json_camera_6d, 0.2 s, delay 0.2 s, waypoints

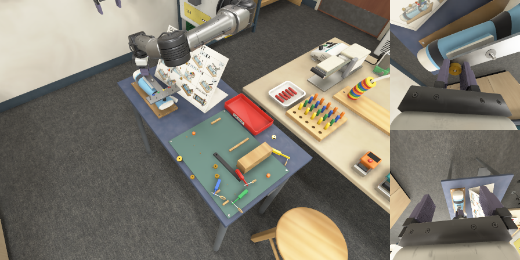R -442 -633 1206, 1 60 80, 76 -52 38, 94. L -258 -306 1210, 0 58 81, 1 81 -58, 25. Base. Camera 927, -1 -60 -80
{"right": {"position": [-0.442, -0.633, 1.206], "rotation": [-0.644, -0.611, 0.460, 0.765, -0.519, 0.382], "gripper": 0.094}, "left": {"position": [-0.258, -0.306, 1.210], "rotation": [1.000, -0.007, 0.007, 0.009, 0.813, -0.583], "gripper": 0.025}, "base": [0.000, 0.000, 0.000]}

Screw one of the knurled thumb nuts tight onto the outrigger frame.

{"right": {"position": [-0.442, -0.633, 1.206], "rotation": [-0.645, -0.611, 0.460, 0.765, -0.519, 0.382], "gripper": 0.094}, "left": {"position": [-0.258, -0.306, 1.210], "rotation": [0.715, 0.571, -0.403, -0.699, 0.583, -0.414], "gripper": 0.000}, "base": [-0.001, 0.000, 0.000]}
